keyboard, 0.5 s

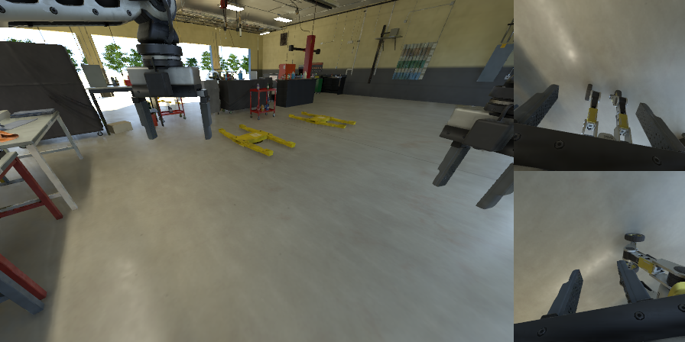R 340 168 229, -1 100 0, 26 0 -97, 50. L -165 114 359, 0 100 0, 100 0 -1, 110. Base. Head 0 30. Camera 503, 0 50 86, 100 0 0

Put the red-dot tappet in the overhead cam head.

L> a1 B 122 18 17.0
